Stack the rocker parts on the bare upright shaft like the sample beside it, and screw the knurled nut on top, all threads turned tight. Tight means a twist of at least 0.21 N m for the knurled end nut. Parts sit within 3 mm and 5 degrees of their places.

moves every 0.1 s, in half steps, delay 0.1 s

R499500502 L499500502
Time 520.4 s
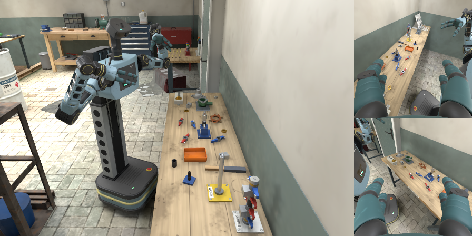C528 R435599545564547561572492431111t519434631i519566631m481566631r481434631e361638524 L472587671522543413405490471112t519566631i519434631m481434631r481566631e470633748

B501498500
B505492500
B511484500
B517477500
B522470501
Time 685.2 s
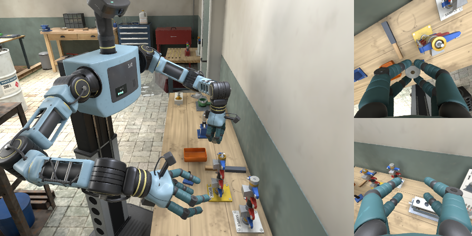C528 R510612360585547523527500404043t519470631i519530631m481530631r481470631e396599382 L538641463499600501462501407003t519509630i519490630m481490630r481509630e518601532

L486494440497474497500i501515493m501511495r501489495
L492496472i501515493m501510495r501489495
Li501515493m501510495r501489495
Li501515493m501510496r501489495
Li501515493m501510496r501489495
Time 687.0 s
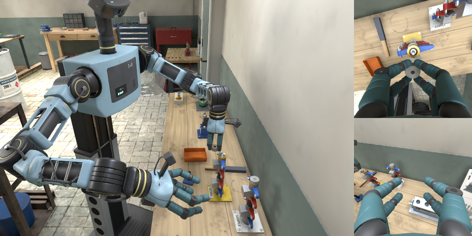C528 R510612360585547523527500404043t519470631i519530631m481530631r481470631e396599382 L536640452500600500477500403003t519509630i519490630m481490630r481509630e515599525

Li502515493m502510495r502489495
L507500501t499491496i502515493m502511495r502489495
L527502497500498500500i502515493m502511496r502489495
L541504493i502515493m502511496r502489495
L543510493i502515493m502511496r502489495
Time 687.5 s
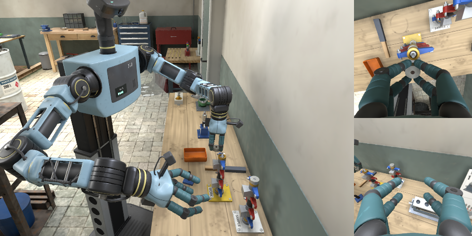C528 R510612360585547523527500404043t519470631i519530631m481530631r481470631e396599382 L540640451500600500477500403003t519509629i519490630m481490630r481509630e515598523

L531514495i502515493m502511495r502489495
L517516499i502515493m502511495r502489495
L506518502i502515493m502511495r502489495
L500518503i502515493m502511495r502489495
L499516504500518500500i502515493m502511495r502489495
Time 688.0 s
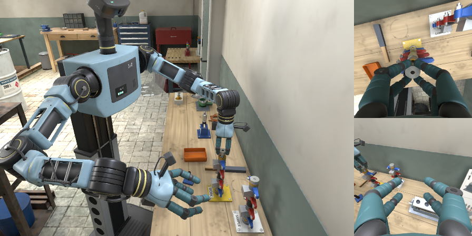C528 R510612360585547523527500404043t519470631i519530631m481530631r481470631e396599382 L544644450500600500477500403003t519509629i519490630m481490630r481509630e514597521

L497510503500546500500i502515493m502511495r502489495
L499504504500580500500i502515493m502511495r502489495e504488501
L499498504500612500500i502515493m502511495r502488495
L499498504500632500500i502515493m502510495r502488495
L499498504499642502500i502515493m502510495r502488495
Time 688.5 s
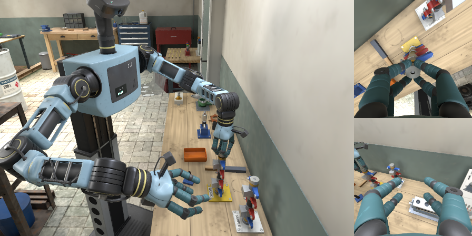C528 R510612360585547523527500404043t519470631i519530631m481530631r481470631e396599382 L544645450500600501427501431003t519509629i519490630m481490630r481509630e515595521

L499498504499644502500i502515493m502510495r502488495
L499498504499644502500t499492497i502515493m502510495r502488495
L499498504500646500500i502515493m502510496r502488495e506484500
L499498504500646500500i502515493m502510496r502488495
L499498504499646502500i502515493m502510496r502488495
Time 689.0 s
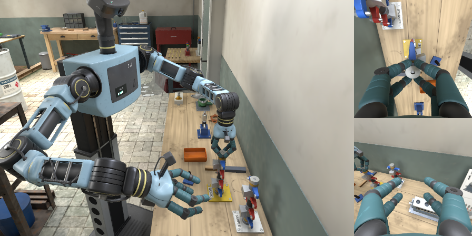C528 R510612360585547523527500404043t519470631i519530631m481530631r481470631e396599382 L544645450500600501404500529003t519509630i519490630m481490630r481509631e516593522

L499498504499646502500i502515493m502510495r502488494
L499498504499646502500i502515493m502511495r502488494
L499498504500646500500i502515493m502511495r502488495e504482498
L499498504500646500500i502515493m502510495r502489495
L497498503500646500500i502515493m502510495r502489495
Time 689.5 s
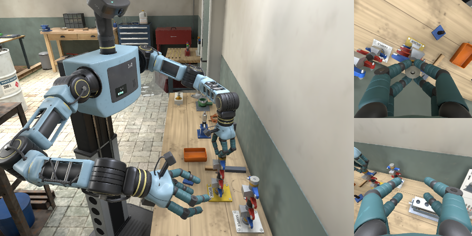C528 R510612360585547523527500404043t519470631i519530631m481530631r481470631e396599382 L544646450500600500468500595003t519509630i519490630m481490630r481509630e517592523

L497498503500646500500i502515493m502510495r502489495
L497498503499646502500i502515492m502510495r502488494
L497498503500646500500i502515493m502510496r502488495
L497498503500644500500i502515493m502510496r502488495
L497496503500644500500i502515493m502510495r502489495
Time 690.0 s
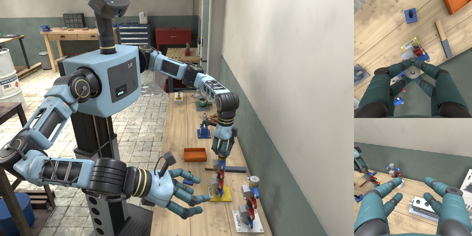C528 R510612360585547523527500404043t519470631i519530631m481530631r481470631e396599382 L544646450500600500566500575003t519509630i519490630m481490630r481509630e517590523

L497496503500646500500i502515493m502510495r502488494e501486496
L497496503500646500500i502515493m502510495r502488494
L499496504500646500500i502515493m502510496r502488495
L499496504500646500500i502515493m502510496r502489495
L498496506500646500500i502515493m502510496r502489495
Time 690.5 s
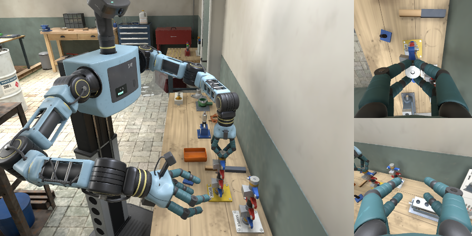C528 R510612360585547523527500404043t519470631i519530631m481530631r481470631e396599382 L544646450500600500595500470003t519509630i519490630m481490630r481509630e518588523

L498498506500634500500t499496499i501508497m501505498r501494498
L499498504500612500500t500500499i500499500m500500499r500499500
L499498504500578500500t500502500i500498500m500498500r500502500
L499498504500544500500t500504500i500496500m500496500r500504500
Lt500509501i500493500m500492501r500509500
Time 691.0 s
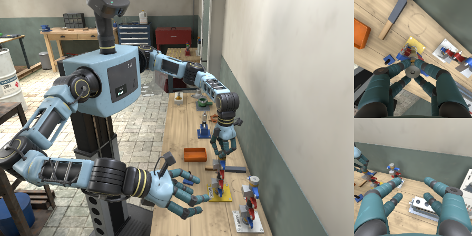C528 R510612360585547523527500404043t519470631i519530631m481530631r481470631e396599382 L544645450500600500550500414008t519511630i519487630m481488630r481512631e518587523

L499498504t499510501i500491501m500490501r500510500
Lt499508501m500490501r500510500
Lt499503500i500497500m500496500r500505499
R501500508499498502500t500506500i500494500m500494500r500506500 L498494506m500500501r500501500
R510506538497488510500t500510500m500490500r500510500 L501476520500494500500m500502500r500499500e510484516
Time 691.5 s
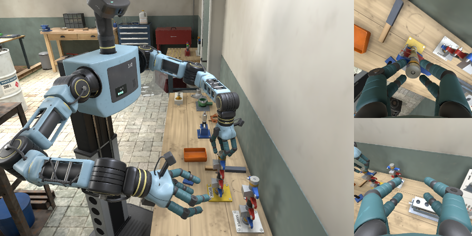C528 R510612360585547524527500404042t519471631i519529631m481530631r481470631e396599382 L544645450500600500548500412025t518520631i519480631m481479631r481522631e518587523

R525516572493474520500t500505500m500495500 L504456541500488500500
R539524605488462529500t500505500i500494500m500495500r500505500 L513452580500476500500r500499500
R548528626481454534500t500501500i500497500 L520458615500466500500
R553530635479450537500t500505499i500492498m500492498r500506498 L522468640500456500500
R553530638474448536500t500502499i500496499m500497499r500503499 L520476652499452502500
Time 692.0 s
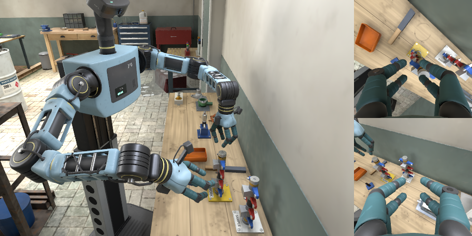C528 R518618380566565538551499414026t519479631i519521631m481522631r481479631e410601381 L547637466501600500563499422024t518520631i519480631m481480631r481521631e524585541

R550528638473448535500t500505498i500491497m500491497r500509497 L517482655500452503500
R550528635471448533500t500501500i500498500m500498500r500501500 L516484656500452503500e496496639
R550528635467450532500t500504499i500493498m500493498r500506498 L516484656502452501500e486490633
R551528637465450531500t500497502i500505502m500504502r500496502 L516484656502452501500e474488631
R551526637462450528500 L516482656502452501500e465486623
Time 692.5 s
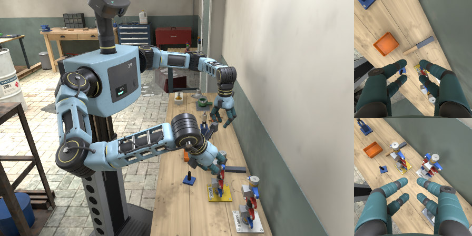C528 R528625409532586541579499439014t519483630i519514629m481515629r481485629e437601388 L551634498501600499585499448024t518520631i519480631m481480631r481521631e523584571

R551526634461450524500r500495502 L513482656502452501500e455484620
R550524632458450522500 L513480656502450501500
R547524630456452517500i500501500 L512480655502450501500
R546526627456452515500 L513478654502452501500
R544530620455454512500 L511476652502452501500
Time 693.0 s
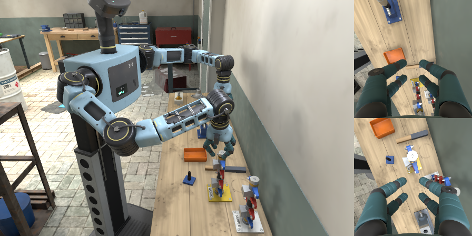C528 R538632436506598519596500471024t519480631i519520631m481520631r481481631e463594406 L554630530501600499598499481024t518520631i519480631m481480631r481521631e511580595

R536534599462460507500 L511474652502454501500
R527540573470470504500 L511476647502454501500
R514544541483482501500 L509478627502460501500
R504544517 L506480600503468500500
R497540503 L503486561
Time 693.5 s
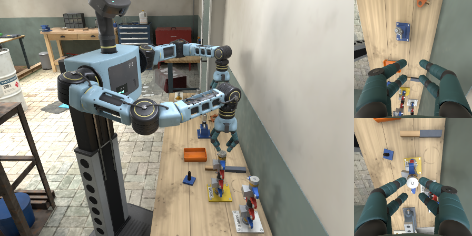C528 R544640451499600500600501492024t519480631i519520631m481520631r481481631e473591423 L556626559500600499599500511024t518520631i519480631m481480631r481521631e498576609

R497532497 L501492530503490500500
hold
R497510500
L496498502500500500500
hold
